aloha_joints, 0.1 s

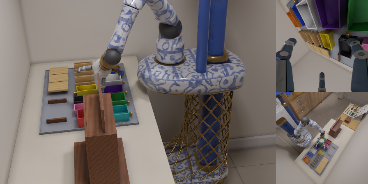R joints -52 34 -11 116 -48 58 27, 438 111 947, 31 -67 -68, 68 65 -33, 142, tips 0 -82 146, 71 41 146, -71 41 146. Torso joints 558. Base. Camera 430 1881 1871, -9 -86 -50, -99 12 -3
[-0.900, 0.589, -0.184, 2.033, -0.829, 1.012, 0.464, 1.00, 0.000, -0.082, 0.146, 0.071, 0.041, 0.146, -0.071, 0.041, 0.146, 0.558, 0.000, 0.000, 0.000]

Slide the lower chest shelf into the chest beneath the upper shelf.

[-0.682, 0.560, -0.210, 1.994, -0.731, 0.859, 0.360, 1.00, 0.000, -0.082, 0.146, 0.070, 0.041, 0.146, -0.071, 0.041, 0.146, 0.558, 0.000, 0.000, -0.001]
